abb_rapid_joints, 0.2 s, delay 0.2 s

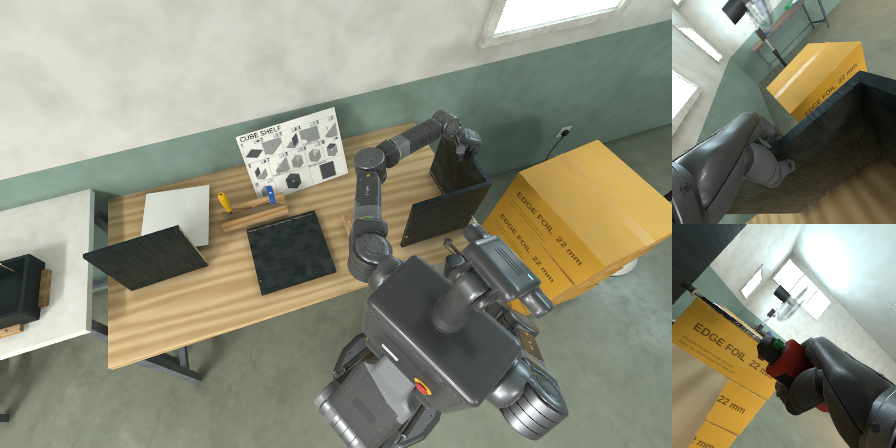R joints 44 -8 -93 51 -35 -91 111, 547 21 819, 66 -33 -67, 63 -24 74, 0, tips 15 37 119, 22 51 122, 5 44 119, -12 47 120, -28 64 109. L joints 78 46 -72 60 93 -53 -24, 651 325 1025, 10 -4 -99, -85 52 -11, 8, tips 15 -32 124, 20 -56 126, 6 -55 126, -13 -53 122, -30 -52 110. Torso joints 357. Base. Camera -295 1 2033, 34 38 -86, 73 -69 -2
T_ROB_R: MoveAbsJ [44.2,-8.4,-92.8,51.0,-34.6,-90.9,110.8], vmax, fine, tool0;
T_ROB_R: g_MoveTo 0.0;
T_ROB_R: Set_thumb [15.2,36.8,119.2];
T_ROB_R: Set_index [21.5,51.1,122.3];
T_ROB_R: Set_middle [5.0,43.6,119.4];
T_ROB_R: Set_ring [-12.4,47.5,120.1];
T_ROB_R: Set_little [-27.9,63.7,109.4];
T_ROB_L: MoveAbsJ [78.3,45.8,-71.9,60.2,93.1,-52.8,-23.9], vmax, fine, tool0;
T_ROB_L: g_MoveTo 8.2;
T_ROB_L: Set_thumb [14.5,-32.4,123.6];
T_ROB_L: Set_index [20.3,-56.3,125.6];
T_ROB_L: Set_middle [6.3,-54.9,125.8];
T_ROB_L: Set_ring [-13.0,-53.4,121.6];
T_ROB_L: Set_little [-29.8,-52.3,109.5];
Set_torso [357.0];
Set_base [0.0,0.0,0.0];

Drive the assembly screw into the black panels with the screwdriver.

T_ROB_R: MoveAbsJ [44.7,-10.8,-91.7,47.5,-33.8,-89.1,110.9], vmax, fine, tool0;
T_ROB_R: Set_thumb [20.1,66.8,104.2];
T_ROB_R: Set_index [19.1,32.7,113.9];
T_ROB_R: Set_middle [5.0,43.1,118.6];
T_ROB_R: Set_ring [-12.1,46.0,119.5];
T_ROB_R: Set_little [-26.9,60.7,108.4];
T_ROB_L: MoveAbsJ [76.0,47.1,-71.6,63.3,93.2,-49.6,-22.7], vmax, fine, tool0;
T_ROB_L: g_MoveTo 0.0;
T_ROB_L: Set_thumb [22.4,-77.2,97.7];
T_ROB_L: Set_index [19.3,-30.1,112.4];
T_ROB_L: Set_middle [5.1,-40.5,118.4];
T_ROB_L: Set_ring [-12.1,-47.9,119.2];
T_ROB_L: Set_little [-27.1,-49.5,108.5];
Set_base [-0.1,-0.1,0.0];
